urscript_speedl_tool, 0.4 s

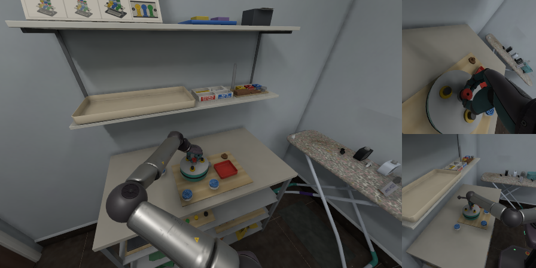R -40 622 634, -2 100 0, 83 2 56, 20, tips 13 28 124, 23 64 125, 6 63 125, -10 43 56, -22 42 51. Base. Camera 740, 0 57 82, 100 0 0

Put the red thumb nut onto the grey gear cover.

speedl(in_tool([0.000, 0.003, 0.000, -0.01, 0.00, 1.28]), a=5)
rq_move(237)
set_thumb([-0.013, -0.056, 0.017])
set_index([0.003, 0.033, 0.010])
set_middle([0.000, 0.022, 0.006])
set_ring([0.000, 0.000, 0.000])
set_little([0.000, 0.000, 0.000])
set_base([0.000, 0.000, 0.000])
